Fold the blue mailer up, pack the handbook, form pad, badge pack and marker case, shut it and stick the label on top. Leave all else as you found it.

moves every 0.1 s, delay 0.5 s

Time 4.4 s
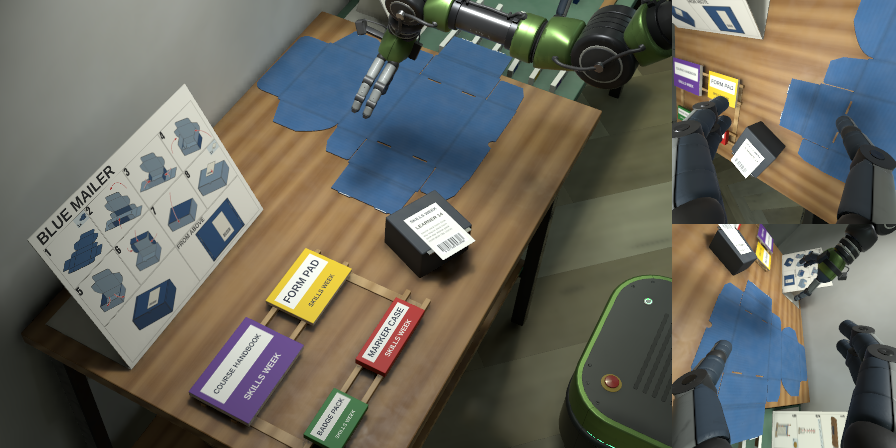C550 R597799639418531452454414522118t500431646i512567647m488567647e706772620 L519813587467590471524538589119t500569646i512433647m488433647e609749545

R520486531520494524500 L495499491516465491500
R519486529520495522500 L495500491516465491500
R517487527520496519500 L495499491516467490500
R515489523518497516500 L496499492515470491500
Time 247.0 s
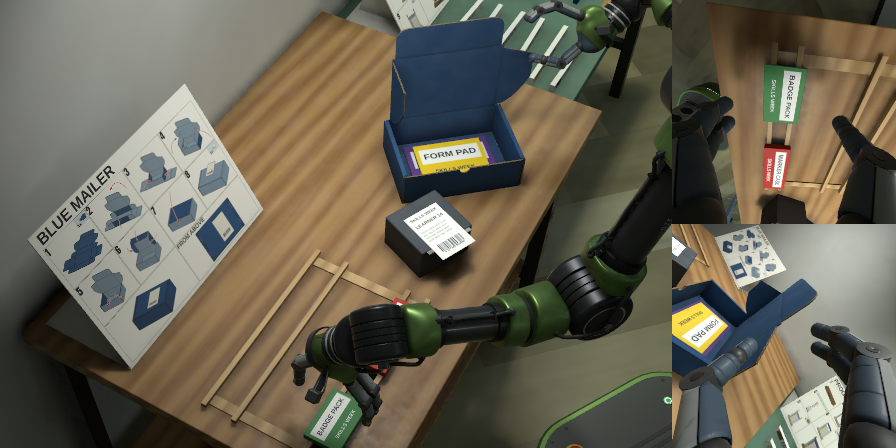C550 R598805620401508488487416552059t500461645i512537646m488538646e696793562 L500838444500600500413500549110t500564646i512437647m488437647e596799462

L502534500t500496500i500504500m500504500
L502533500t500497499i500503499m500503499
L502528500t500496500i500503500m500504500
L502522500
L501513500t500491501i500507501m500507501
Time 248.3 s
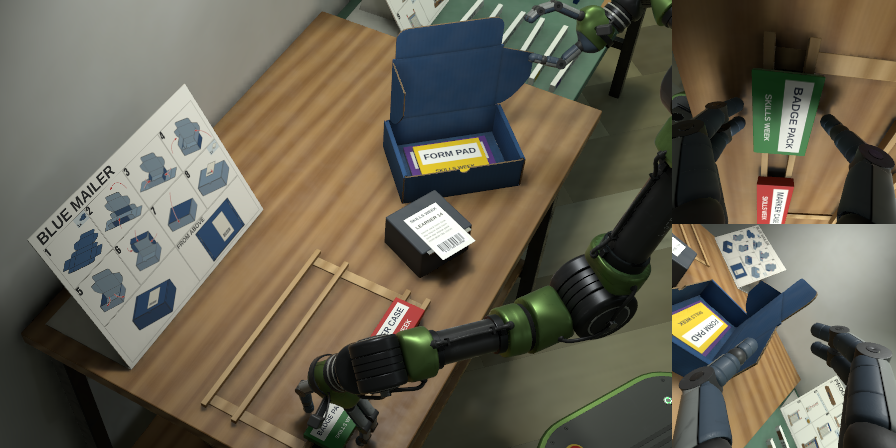C550 R598805620401508488487416552059t500461645i512537646m488538646e696793562 L501857444500600500413500549085t500550646i512448647m488449647e598800463

Lt500495500i500505500m500505500
Lt500495500i500505500m500505500
Lt500495500i500505500m500505500
Lt500495500i500505500m500505500
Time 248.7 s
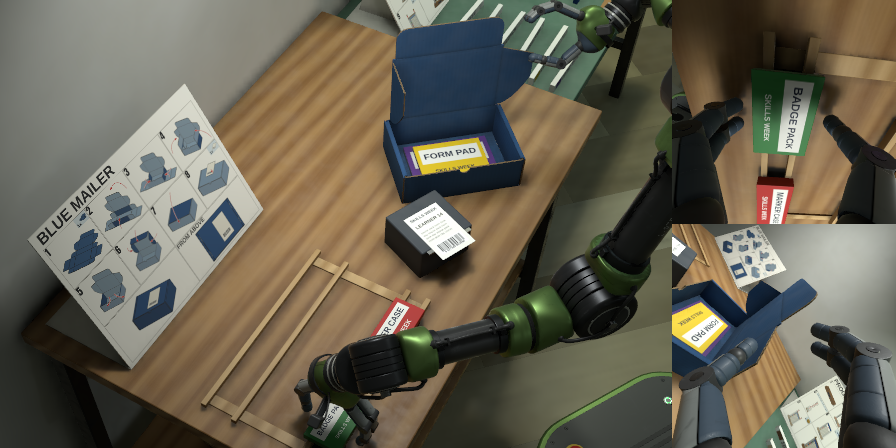C550 R598805620401508488487416552059t500461645i512537646m488538646e696793562 L501857444500600500413500549084t500551645i512450646m488450647e598800463

Lt500495500i500505500m500505500
Lt500495500i500505500m500505500
Lt500495500i500505500m500505500
Lt500499500i500501500m500501500
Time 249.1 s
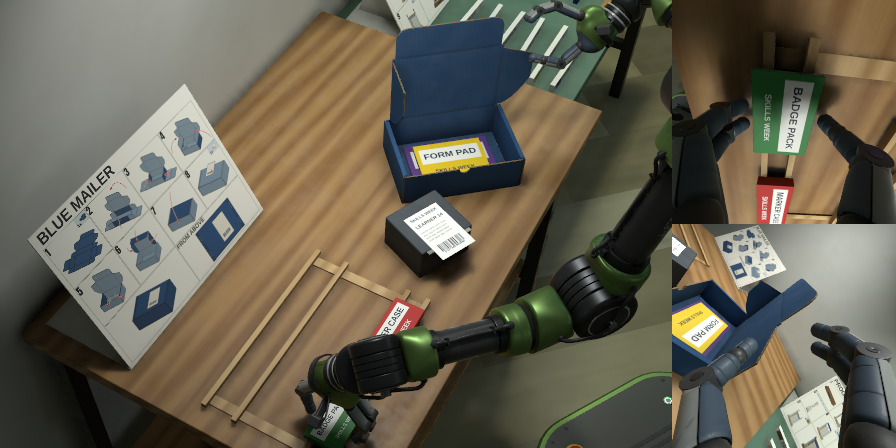C550 R598805620401508488487416552059t500461645i512537646m488538646e696793562 L501857444500600500413500549074t500546645i512455646m488455647e598800463

Lt500494500i500504500m500504500
Lt500489498i500508499m500508499
Lt500486498i500511499m500511499
hold
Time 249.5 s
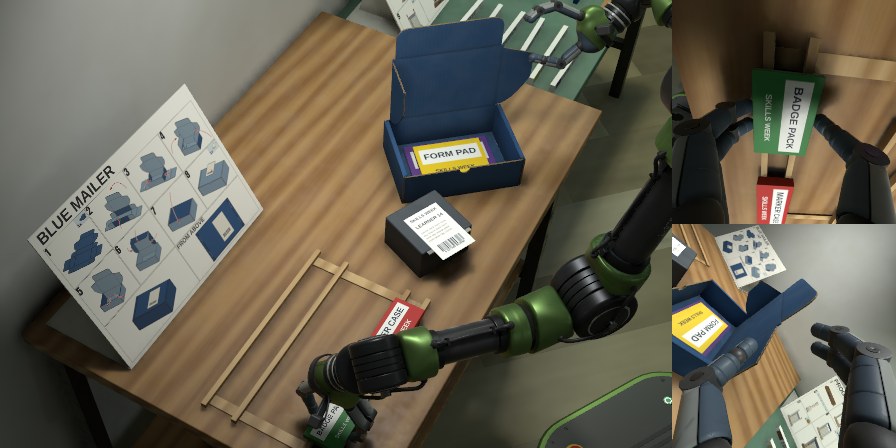C550 R598805620401508488487416552059t500461645i512537646m488538646e696793562 L501857444500600500413500549063t500540646i512460647m488460647e598800463

Lt500486498i500512499m500512499
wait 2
L501494500
L501487500
L502478500
L504471500499502500500
L515468502499508500500
L527468505500514500500
L538473507500520500500
L544479508500523500500
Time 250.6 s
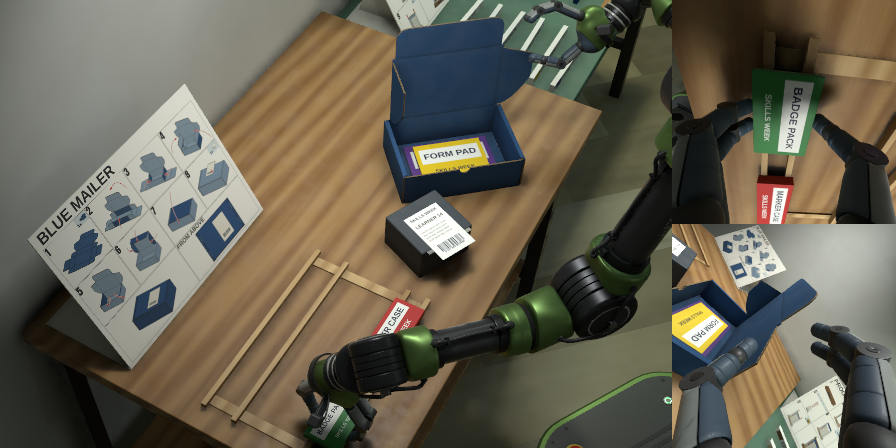C550 R598805620401508488487416552059t500461645i512537646m488538646e696793562 L501856444500600500413500549060t500538645i512461647m488461647e598800463

L546483508500525500500
L547485509500526499500
L547486510500526499500
L548486511500526499500
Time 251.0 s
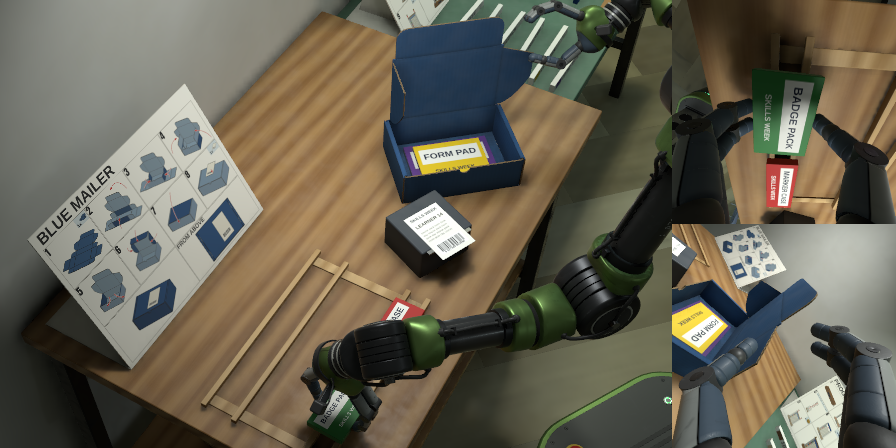C550 R598805620401508488487416552059t500461645i512537646m488538646e696793562 L505846445500600500418500557060t500538645i512461647m488461647e602801464

L548487517500526499500
L548488525500525499500
L541490540501520499500
L533493554501514499500
